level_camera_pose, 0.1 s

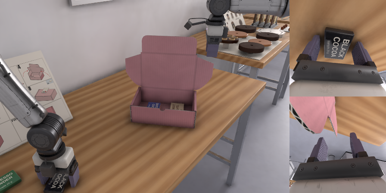R 259 295 874, 0 100 -2, 19 2 98, 56. L -256 536 465, 0 100 0, 99 0 -13, 80. Base. Camera 1351, -1 49 87, 100 1 0
R565574468500600498519502598056 L436634366500600500599500487080 B500500500

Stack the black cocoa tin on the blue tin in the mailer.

L436634366500600500599500487040
